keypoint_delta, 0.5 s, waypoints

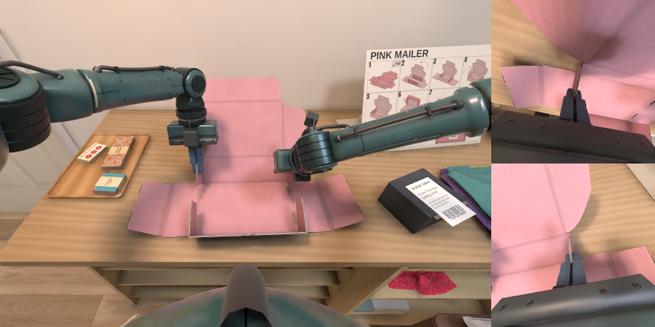R 117 425 419, -1 79 62, 100 -1 3, 2. L -122 426 413, 1 95 -32, 100 0 4, 2. Base. Head 0 45. Camera 498, 0 70 71, 100 0 0

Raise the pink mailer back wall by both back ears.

R500503500472501499528501501 L500500500496500500505500500 B500500500
